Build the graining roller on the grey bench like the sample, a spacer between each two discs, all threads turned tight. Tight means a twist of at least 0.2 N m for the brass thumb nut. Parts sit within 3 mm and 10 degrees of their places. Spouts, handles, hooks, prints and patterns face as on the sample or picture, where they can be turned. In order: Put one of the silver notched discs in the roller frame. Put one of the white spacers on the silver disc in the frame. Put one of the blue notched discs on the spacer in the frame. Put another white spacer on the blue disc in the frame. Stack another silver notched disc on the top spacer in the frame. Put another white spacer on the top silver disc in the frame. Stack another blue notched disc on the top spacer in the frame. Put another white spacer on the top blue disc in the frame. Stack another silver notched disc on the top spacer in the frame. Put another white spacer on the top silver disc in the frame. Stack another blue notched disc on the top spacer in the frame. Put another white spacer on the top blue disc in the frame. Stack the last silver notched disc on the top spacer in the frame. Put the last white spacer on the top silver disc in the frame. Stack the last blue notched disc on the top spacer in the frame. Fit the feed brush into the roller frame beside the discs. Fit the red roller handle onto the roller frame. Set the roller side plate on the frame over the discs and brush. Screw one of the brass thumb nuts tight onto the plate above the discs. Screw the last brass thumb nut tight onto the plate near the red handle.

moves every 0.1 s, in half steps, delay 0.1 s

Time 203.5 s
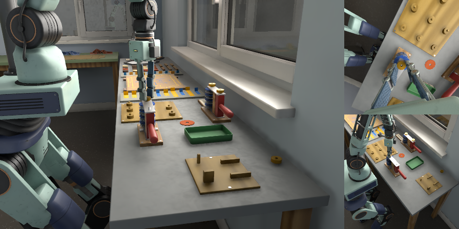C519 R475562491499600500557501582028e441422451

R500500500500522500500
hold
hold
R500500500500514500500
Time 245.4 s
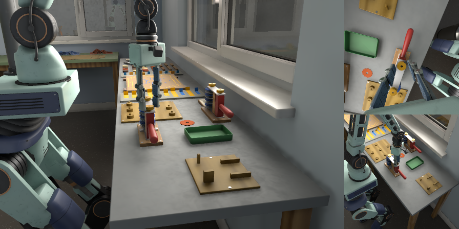C519 R479563465499600500433499426042e433419458

R500500500502396500500
R500500500500396500500
R500500500500394500500
R500500500500394500500
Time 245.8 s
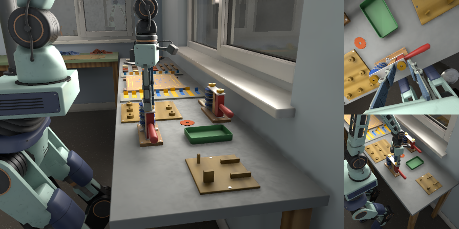C519 R479563465499600500494500400042e433419455

R500500500500396500500
R500500500500396500500
R502500500500394500500
R500500500500396500500
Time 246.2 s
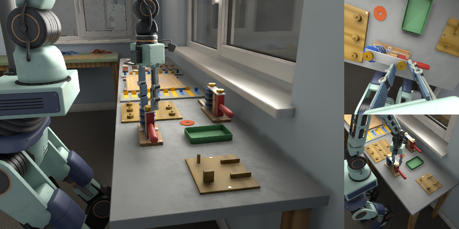C519 R479563465499600500574501433042e434419452

R500500500500396500500
R500500500500394500500
R500500500500396500500
R500500500500396500500
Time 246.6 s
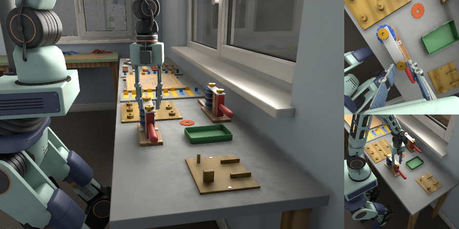C519 R479563465499600500600501505042e434419450

R500500500500396500500e505504474
R500500500502394500500
R500500498502396500500
R500500500500404500500
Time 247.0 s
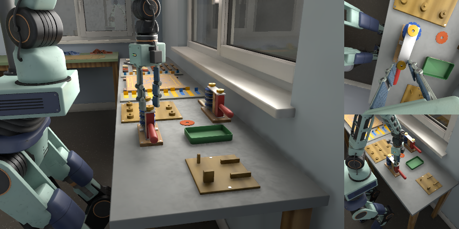C519 R479563465499600500567500574042e435420445

R500500502500440500500
hold
hold
hold
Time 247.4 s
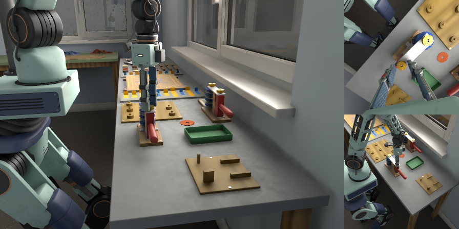C519 R479563465499600500536500593042e436420442

R500500500500500500476
R500500500500508500500
R500500500500544500500
R500500500498582500500
R502500500498602500500
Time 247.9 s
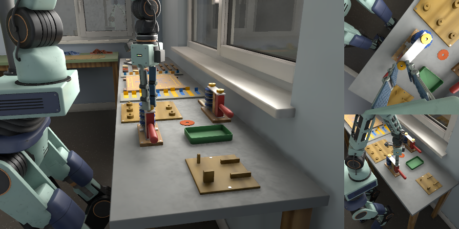C519 R479563465499600500542500591028e436420443

R502500500500602500500
R500500500500496500500
hold
hold
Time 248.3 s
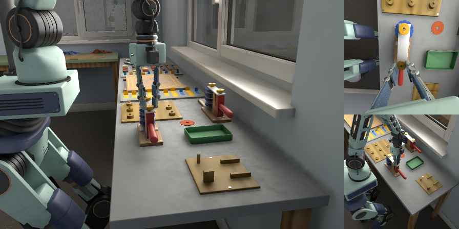C519 R479563465499600500588501548027e435420445

hold
hold
R500500500500514500500
R500500500500526500500
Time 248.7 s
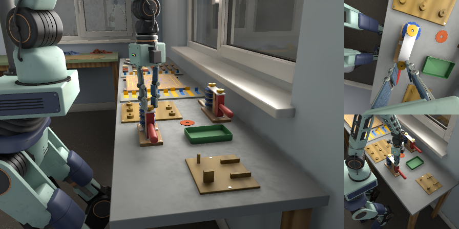C519 R479563465499600500576501564027e435420445

R500500500500520500500
hold
hold
R500500500500514500500
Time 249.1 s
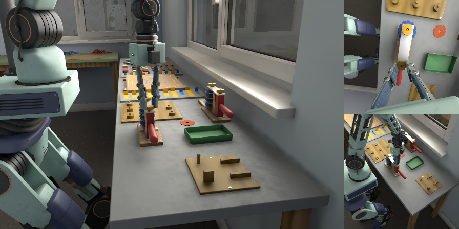C519 R479563465499600500583501555027e435420446

R500500500500526500500
R500500500500518500500
R500500500500506500500
hold
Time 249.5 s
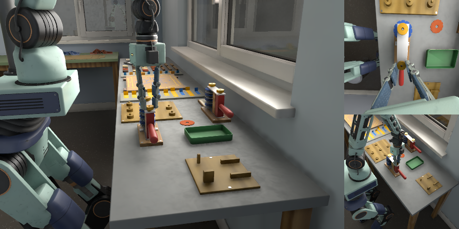C519 R479563465499600500589501545027e435420446

hold
R500500500500532500500
R500500500500562500500
R500500500500574500500
R500500500500574500500
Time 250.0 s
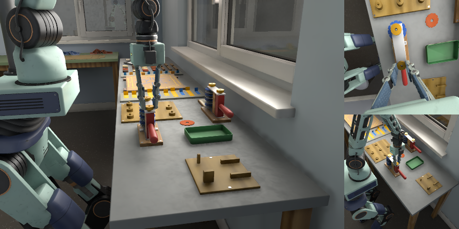C519 R479563465499600500596501529027e435419447

R500500500500576500500
R500500500500484500500
R500500500500456500500
hold
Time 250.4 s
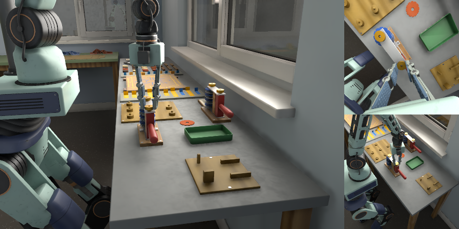C519 R479563465499600500600501493027e434419449

hold
hold
R500500500500512500500
R500500500500524500500
R500500500500522500500
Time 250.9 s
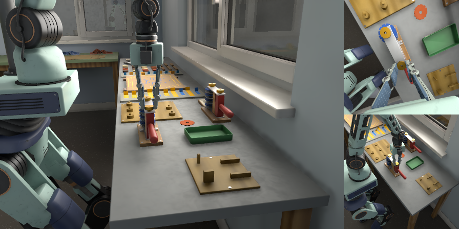C519 R479563465499600500600501499027e434419449

hold
hold
R500500500500504500510
hold
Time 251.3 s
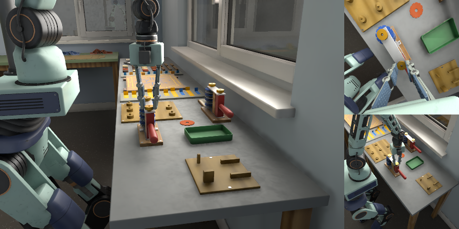C519 R479563465499600500600501491027e434419449

hold
hold
R500496500500500500523
R500482500
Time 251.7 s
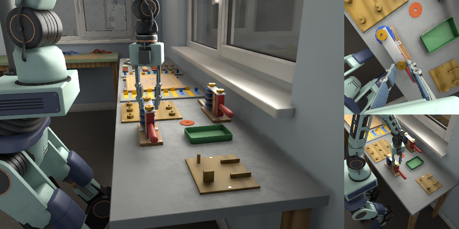C519 R479563465499600500599501490037e434419449

R500462500
R500440500
R500426500
R498424500
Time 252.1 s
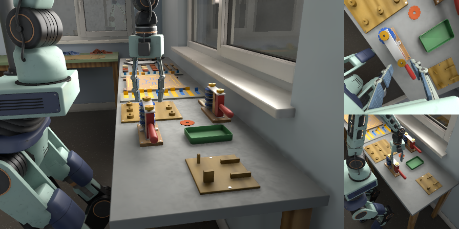C519 R479555465499600500599501490060e426417450

R500428500
R500446500
R500464500
R500482500
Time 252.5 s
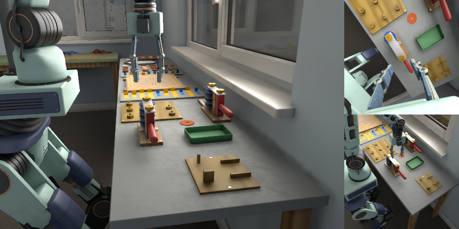C519 R479540465500600500599500490060e412415453

hold
hold
hold
hold
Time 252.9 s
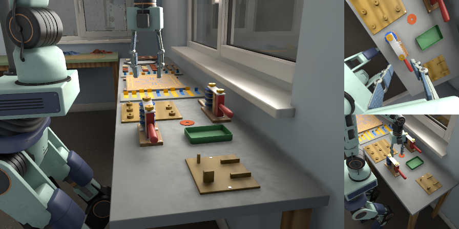C519 R479538465499600500599501490060e410415453

hold
hold
hold
hold
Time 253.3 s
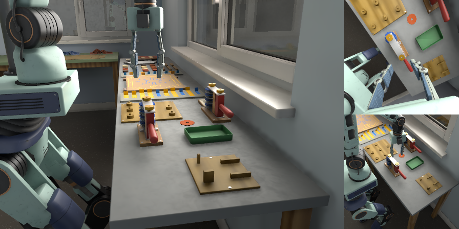C519 R479538465499600500599501490060e411415453

hold
hold
hold
hold
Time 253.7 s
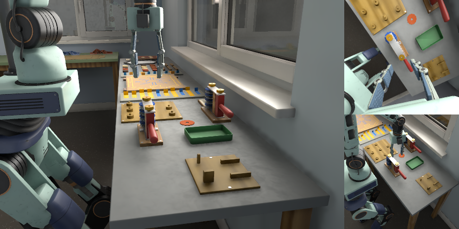C519 R479538465499600500599501490060e411415453

done
